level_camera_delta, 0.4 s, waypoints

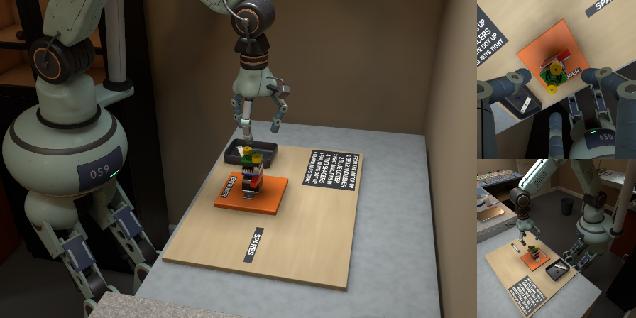R 23 518 1043, 0 100 0, -98 0 -18, 73, tips 0 -43 146, 37 21 146, -42 23 147. Base. Camera 717, -1 49 87, 100 3 0

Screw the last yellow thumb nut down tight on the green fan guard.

R500475499500500500497t500500500i500500500m504498500 B500500500
